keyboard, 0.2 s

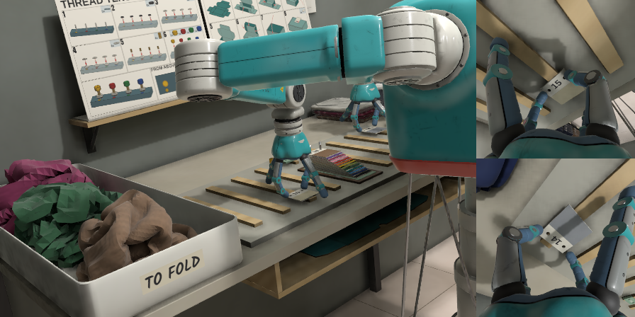R 328 421 1664, 0 100 1, -77 1 -63, 55, tips 0 -34 123, 97 0 108, 0 34 123, -94 0 110. L 70 422 1192, 0 100 1, 77 -1 64, 42, tips 0 26 123, 84 0 118, 0 -29 123, -85 0 117. Base. Camera 456, -4 27 96, 99 13 0

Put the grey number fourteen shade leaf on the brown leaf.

R> d1 f1 w1 x10 thumb 0 -5 0 middle 0 5 0 L> x15 index -2 0 0 ring 3 0 1
